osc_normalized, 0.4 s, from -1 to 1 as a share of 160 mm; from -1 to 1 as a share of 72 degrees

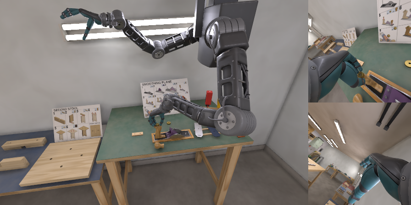R 720 126 699, 74 35 -57, 52 24 82, 96, tips 15 -12 123, 21 106 124, 4 106 125, -13 107 122. L 333 126 126, -2 -1 -100, -94 34 2, 24, tips 15 -28 124, 21 -66 125, 4 -67 125, -12 -67 122. Base. Camera 254 862 680, 11 -87 -47, -99 -10 -5

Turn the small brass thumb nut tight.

[0.000, 0.000, 0.000, 0.000, 0.000, 0.000, -1.00, 0.000, 0.000, 0.000, 0.000, 0.000, 0.000, 0.000, 0.000, 0.000, 0.000, 0.000, 0.000, 0.004, -0.005, -0.002, 0.007, -0.002, 0.495, 0.49, 0.000, 0.000, 0.000, 0.000, 0.000, 0.000, 0.000, 0.000, 0.000, 0.000, 0.000, 0.000, 0.000, 0.000, 0.000]
